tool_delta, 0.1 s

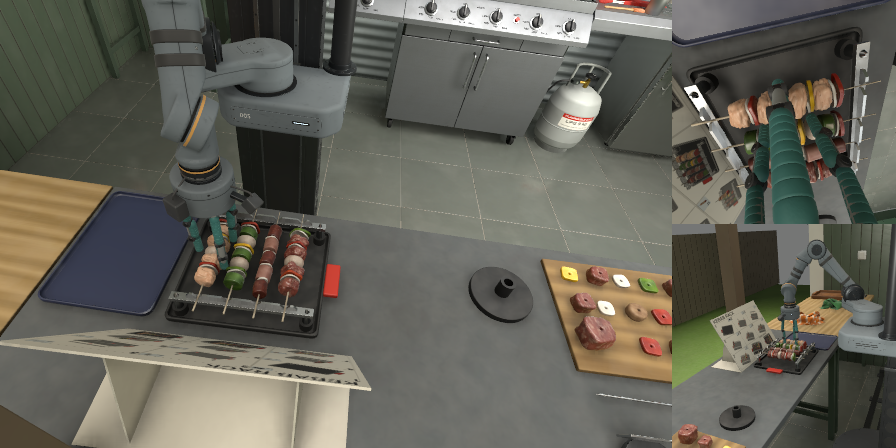R -181 620 486, 0 100 1, -42 0 91, 64. Base. Camera 1499, 7 73 67, 100 -9 0

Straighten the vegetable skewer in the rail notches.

R498500461500500500499 B500500500
